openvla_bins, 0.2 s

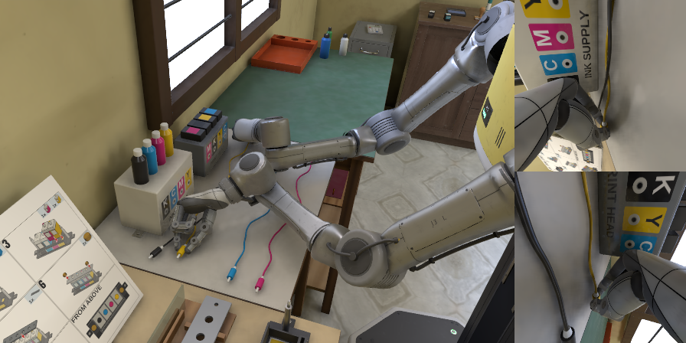R -17 -107 1370, 21 2 98, -96 -20 21, 0, tips 17 39 134, 17 62 136, 7 48 74, -11 44 66. L -165 167 980, -31 90 -30, 94 23 -26, 0, tips 17 -39 133, 17 -63 135, 7 -47 75, -11 -44 66. Base. Camera 727, 4 -81 -58

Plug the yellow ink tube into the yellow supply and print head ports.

131 115 111 130 102 109 0 127 123 131 127 132 132 128 128 126 128 129 126 143 114 122 127 154 147 1 127 130 129 127 126 129 128 128 127 128 127 126 128 128 128
